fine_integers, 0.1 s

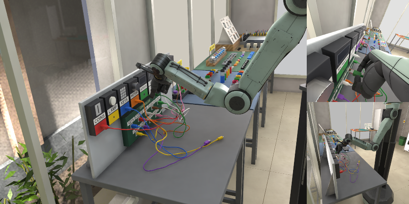R 447 -502 1060, 26 -28 -92, -69 -72 2, 3, tips 22 39 128, 24 69 131, 8 54 76, -13 52 68. Base. Camera 825 767 1550, -26 -89 -36, -95 31 -8
44693,-50165,106021,27145,-10851,5319,315,2197,3939,12820,2421,6935,13103,829,5393,7551,-1343,5157,6755,0,0,0

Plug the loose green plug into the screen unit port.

45320,-50827,105808,27119,-10883,5314,0,2506,5737,11976,2820,5167,12039,832,5352,7574,-1338,5073,6802,1,0,2
